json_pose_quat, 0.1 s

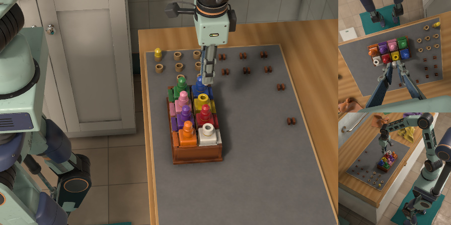R 481 -11 192, 0 0 -100, -1 100 0, 17. Base. Camera 333 -857 1037, 5 65 -76, 100 -8 0
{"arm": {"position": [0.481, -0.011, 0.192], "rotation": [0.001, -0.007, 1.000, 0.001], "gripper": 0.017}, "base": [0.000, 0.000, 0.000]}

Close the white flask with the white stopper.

{"arm": {"position": [0.481, -0.061, 0.196], "rotation": [0.000, -0.007, 1.000, -0.001], "gripper": 0.010}}
